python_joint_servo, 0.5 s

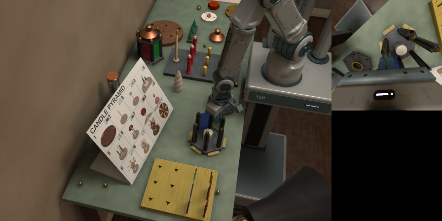R joints 39 32 -7 141 28 8 -132, 280 -221 96, 0 1 -100, 87 -50 -1, 2. Torso joints 611. Base. Camera 1154 -212 1145, -63 -16 -76, -24 97 0
arm.servo_j([0.679, 0.566, -0.121, 2.460, 0.486, 0.143, -2.310])
arm.gripper.move(0.002)
torso.move(0.611)
base.move(0.000, 0.000, 0.000)

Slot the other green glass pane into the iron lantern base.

arm.servo_j([0.668, 0.554, -0.133, 2.461, 0.482, 0.155, -2.304])
arm.gripper.move(0.018)
